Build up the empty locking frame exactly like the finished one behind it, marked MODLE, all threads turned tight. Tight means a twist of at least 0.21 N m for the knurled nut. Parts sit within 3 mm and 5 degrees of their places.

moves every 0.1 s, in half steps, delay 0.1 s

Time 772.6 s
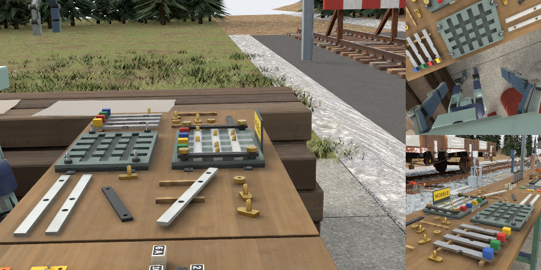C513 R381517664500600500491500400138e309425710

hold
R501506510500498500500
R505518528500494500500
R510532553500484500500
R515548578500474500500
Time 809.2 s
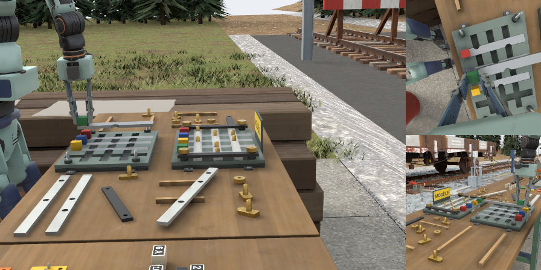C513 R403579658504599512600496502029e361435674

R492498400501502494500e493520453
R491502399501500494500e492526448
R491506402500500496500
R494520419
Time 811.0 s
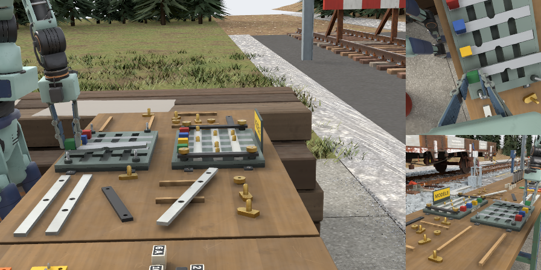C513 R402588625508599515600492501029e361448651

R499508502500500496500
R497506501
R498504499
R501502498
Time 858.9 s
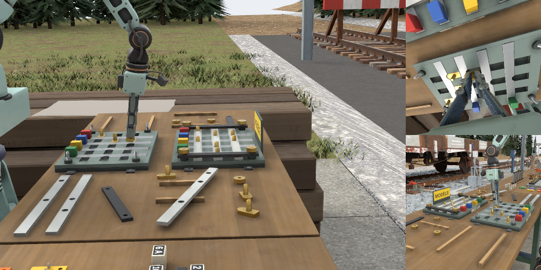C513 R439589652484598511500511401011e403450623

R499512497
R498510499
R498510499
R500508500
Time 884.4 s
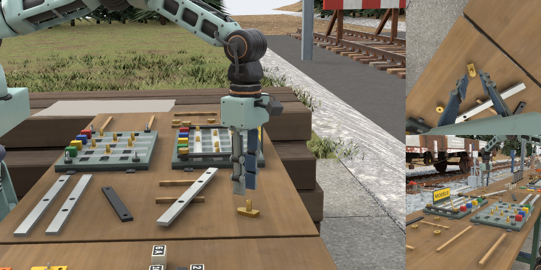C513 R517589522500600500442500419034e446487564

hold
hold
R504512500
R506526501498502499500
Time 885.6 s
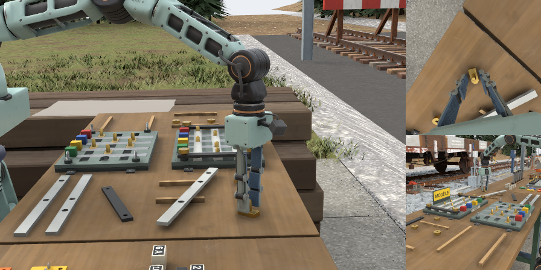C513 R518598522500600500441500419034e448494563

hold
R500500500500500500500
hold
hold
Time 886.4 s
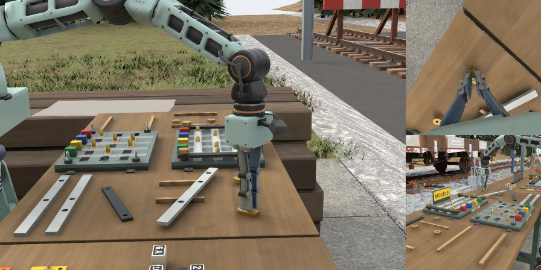C513 R519598522500600500441500420011e448494563

R500460500
R500438500
R500430500
R499442502
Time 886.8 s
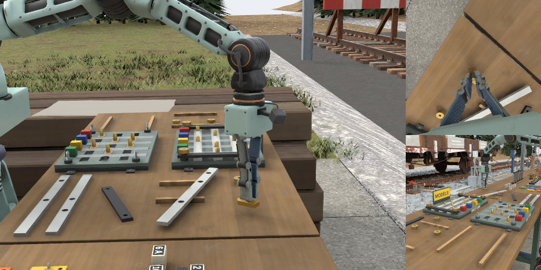C513 R519591522500600500441500420011e447490564

R500464500
R500484500
hold
hold
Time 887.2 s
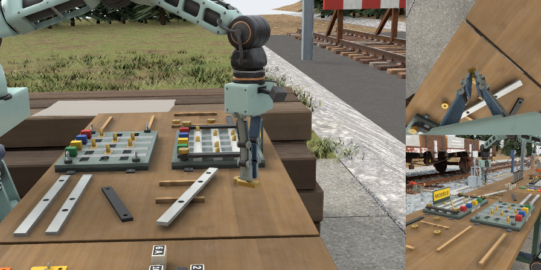C513 R519582523500600500441500420011e446485565

hold
B497502500
B487508500
R498498499 B473515500
B461522500
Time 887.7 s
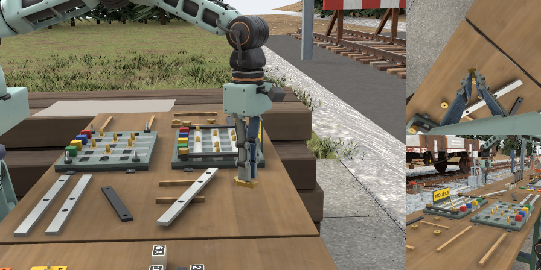C513 R517582524500600500441500420011e444485566

B454527501
B453528501
B456525500
B464521500
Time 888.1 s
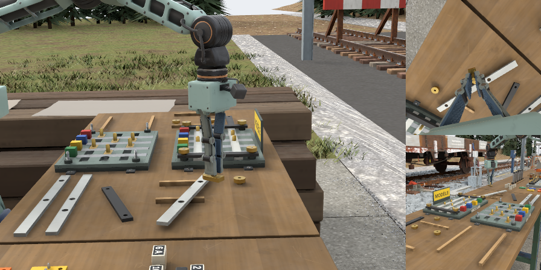C513 R498582534500600500441500419011e425485576

B476514500
B490506500
hold
hold
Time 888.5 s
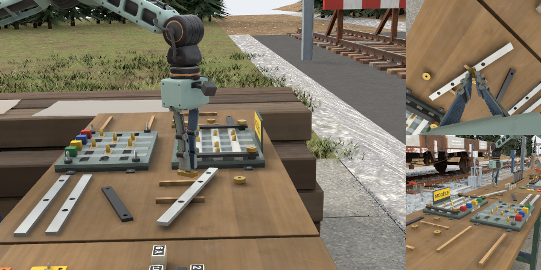C513 R486581541501600499441500419011e414485582

hold
hold
hold
hold
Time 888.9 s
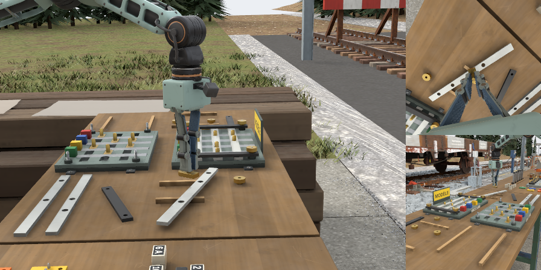C513 R487582540500600500441500419011e414485582

R487498516500504500500
R472498535499508502500
R452496560498516504500
R436496581498524504500
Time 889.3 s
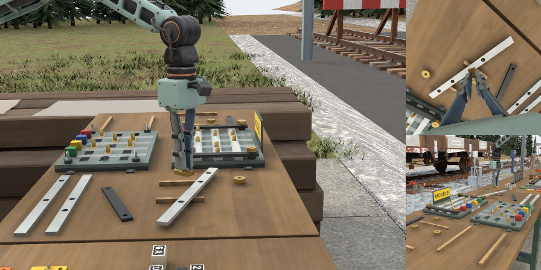C513 R483582545500600499437499422011e413481586

R425496596499532506500
R421498600500536509500
R419500604500540509500
R419498604501544510500e461466581
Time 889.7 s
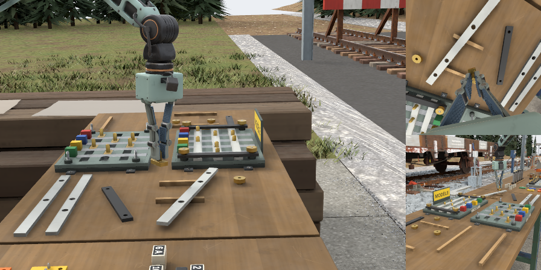C513 R466582566495600499421496439011e406468603

R421498605501546510500
R420500607503546511500
R422500603503542511500
R423500601504540509500
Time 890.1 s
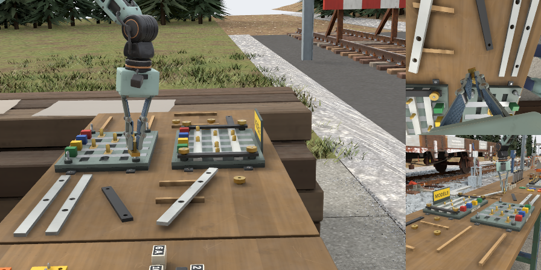C513 R449582589489599503406490469011e397460619

R422502603505536507500
R423504601503532506500
R437514584503524506500
R451524565503516504500
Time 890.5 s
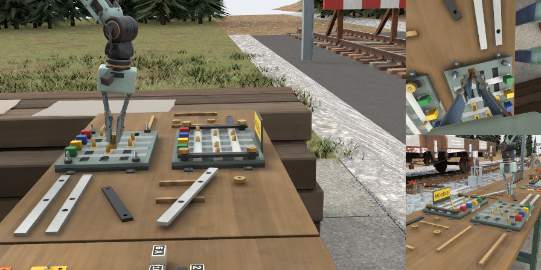C513 R432582610485599508401486493011e385453629

R474530536503508504500
R491528513e509516512
R500518500
hold
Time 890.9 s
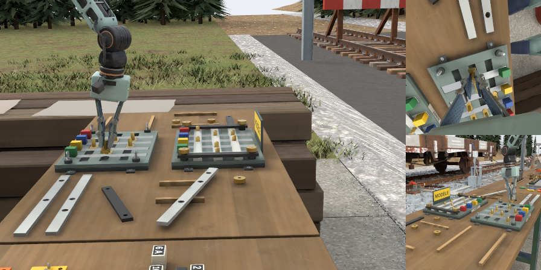C513 R427588617483598510401484498011e384455634

hold
hold
R500500500
R496502498
R492502498
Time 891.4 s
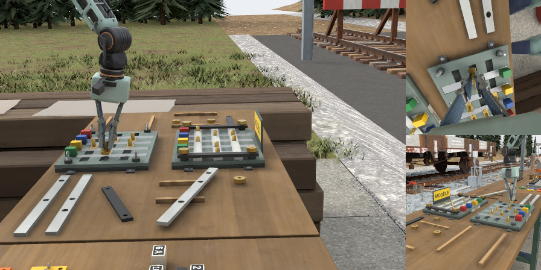C513 R427589617484598510401484498011e384455634

R490504497503500499500
R494506499
R498510499
R500510500
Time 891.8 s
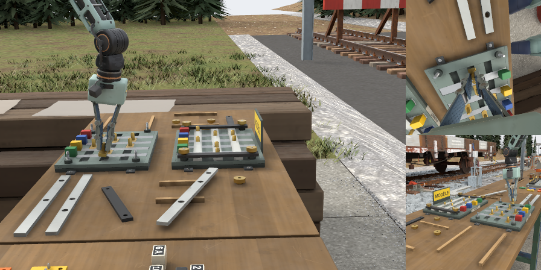C513 R425590617484598511401484498011e384455633

R500510500
R500510500
R501508498
R501506498
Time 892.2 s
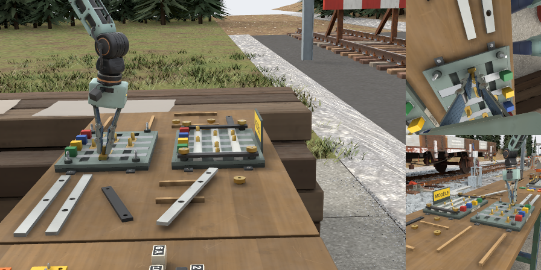C513 R425592617484598511401484498011e386456633

R502502496498500499500
R504502497497500496500
R501506498493500492500
R497508501491500488500
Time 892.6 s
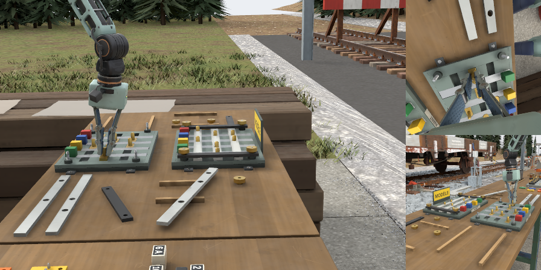C513 R425593616486598510401486498011e386456633

R497506501490500485500
R496506503491500486500
R496508503491500486500
R496506503494500490500
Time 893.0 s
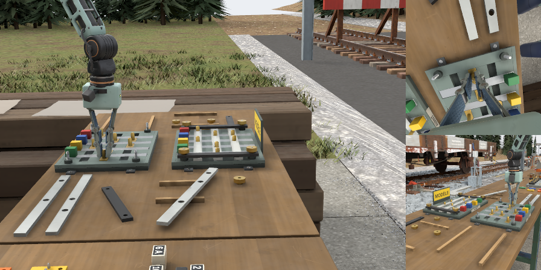C513 R425595617496600503400496499011e381454636

hold
hold
hold
R500500500500500500512
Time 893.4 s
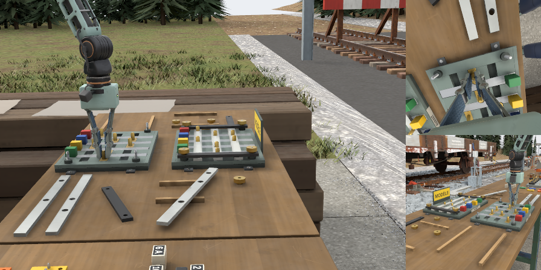C513 R424595617499600501400499499011e379453637

hold
hold
hold
R500496500
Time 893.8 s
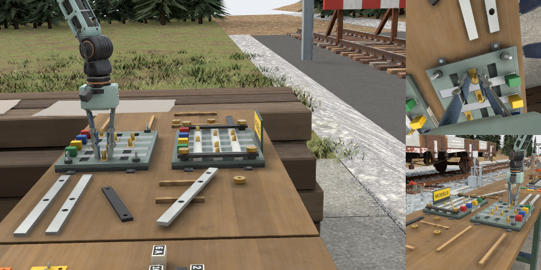C513 R424595617499600501400499499023e379453638

R500482500
R499466497500500500519
R495454484
R489454462
